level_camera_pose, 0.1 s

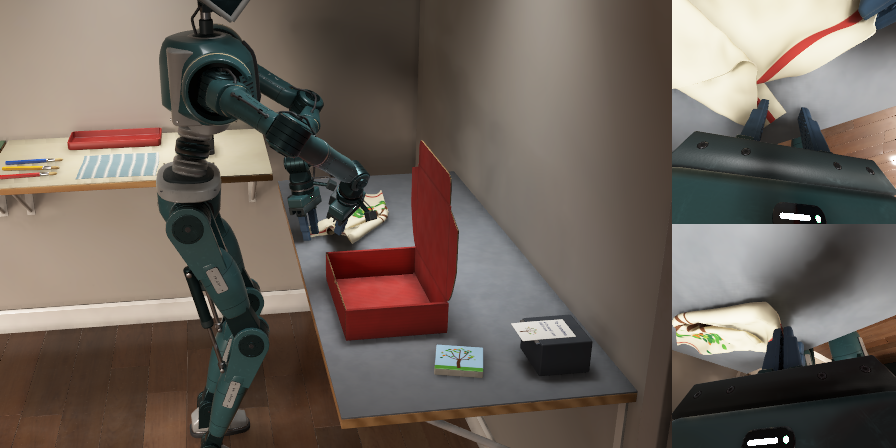R 5 936 2263, -18 88 43, -55 27 -79, 2. L -76 982 2344, 16 98 -7, -41 1 -91, 42. Base. Camera 996, 0 38 93, 100 1 0
R501734816482588543445527421002 L481745836516598493459501409042 B500500500

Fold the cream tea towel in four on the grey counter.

R501734816481588544444527421000 L481746836516598493459501409002
